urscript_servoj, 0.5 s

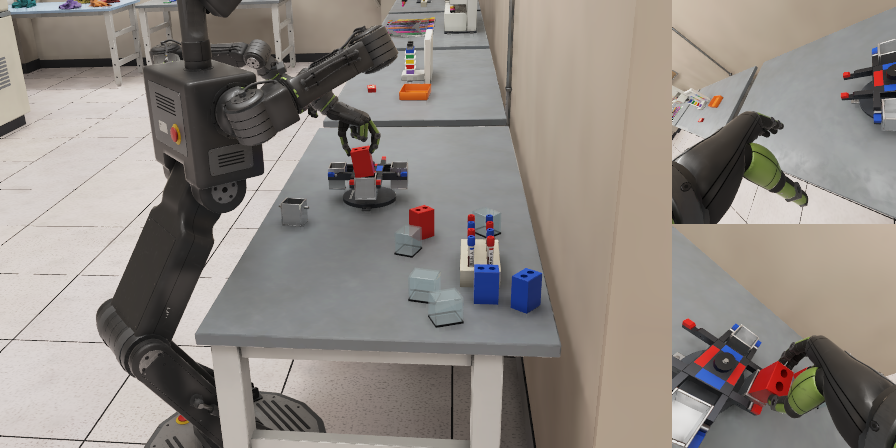R joints 110 7 -111 113 75 -103 141, 428 -45 1022, 10 -12 -99, 77 -62 15, 44, tips 15 15 124, 24 74 125, 6 73 125, -10 43 56, -22 42 51. L joints 98 76 -91 132 64 -73 60, 422 275 1048, 0 0 -100, -100 0 0, 96, tips 15 12 123, 21 -106 124, 4 -106 125, -13 -107 122, -28 -104 102. Torso joints 452. Base. Camera -639 -1641 1606, 48 79 -38, 84 -54 -5
servoj([1.9276, 0.1227, -1.9360, 1.9662, 1.3029, -1.7905, 2.4523]) # right
rq_move(139) # right
set_thumb([0.015, 0.015, 0.124]) # right
set_index([0.024, 0.074, 0.125]) # right
set_middle([0.006, 0.073, 0.125]) # right
set_ring([-0.010, 0.043, 0.056]) # right
set_little([-0.022, 0.042, 0.051]) # right
servoj([1.7153, 1.3206, -1.5962, 2.3040, 1.1228, -1.2826, 1.0524]) # left
rq_move(0) # left
set_thumb([0.015, 0.012, 0.123]) # left
set_index([0.021, -0.106, 0.124]) # left
set_middle([0.004, -0.106, 0.125]) # left
set_ring([-0.013, -0.107, 0.122]) # left
set_little([-0.028, -0.104, 0.102]) # left
set_torso([0.452])
set_base([0.000, 0.000, 0.0000])

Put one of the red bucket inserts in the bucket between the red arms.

servoj([1.8640, 0.2243, -1.9200, 1.9329, 1.3038, -1.6803, 2.3530]) # right
rq_move(178) # right
set_thumb([0.016, 0.034, 0.122]) # right
set_index([0.024, 0.067, 0.124]) # right
set_middle([0.006, 0.063, 0.123]) # right
servoj([1.7151, 1.3223, -1.5963, 2.3037, 1.1231, -1.2812, 1.0509]) # left
set_base([0.000, 0.000, 0.0002])
